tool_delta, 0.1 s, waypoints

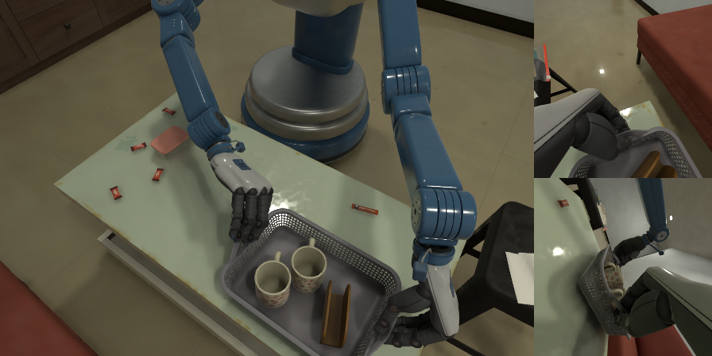R -56 744 421, -6 69 -72, 80 -40 -46, 0, tips 21 58 176, 28 70 177, 6 74 176, -17 66 170, -39 73 155. L 223 740 203, -55 83 -12, -73 -41 54, 0, tips 21 -57 176, 29 -76 178, 6 -75 177, -18 -78 173, -40 -75 156. Camera 1265, -1 78 62, 100 2 0

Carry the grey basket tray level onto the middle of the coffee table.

R489501483501501500501t500527489i500487494m500495497r500499500l500500500 L506514482500500500501t504471488i499517493m500506497r501505498l500499500
